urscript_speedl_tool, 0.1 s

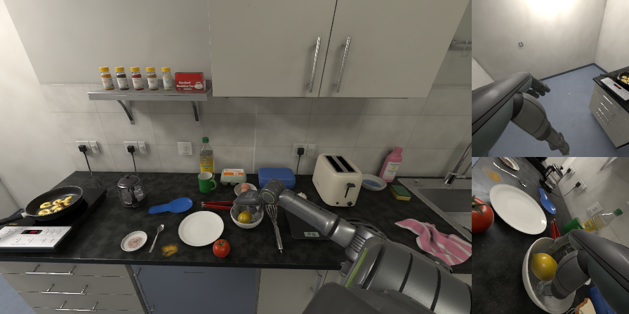R 48 672 685, 6 98 20, -83 -6 56, 60, tips 19 17 148, 29 94 149, 8 94 149, -12 50 73, -26 47 67. L -564 154 -98, -2 92 38, 100 1 1, 114, tips 18 13 147, 25 -124 148, 5 -124 149, -15 -125 145, -33 -123 122. Camera 1632, 0 47 88, 100 0 0

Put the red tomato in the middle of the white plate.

speedl(in_tool([-0.001, 0.000, -0.086, 0.04, 0.04, 0.04]), a=5) # right
rq_move(122) # right
set_thumb([-0.010, 0.000, 0.000]) # right
set_index([0.000, 0.000, 0.000]) # right
set_middle([0.000, 0.000, 0.000]) # right
set_ring([0.000, 0.001, 0.010]) # right
set_little([-0.001, -0.001, 0.011]) # right
speedl(in_tool([0.000, 0.000, 0.000, 0.00, 0.00, 0.00]), a=5) # left
rq_move(0) # left
set_thumb([0.000, 0.000, 0.000]) # left
set_index([0.000, 0.000, 0.000]) # left
set_middle([0.000, 0.000, 0.000]) # left
set_ring([0.000, 0.000, 0.000]) # left
set_little([0.000, 0.000, 0.000]) # left
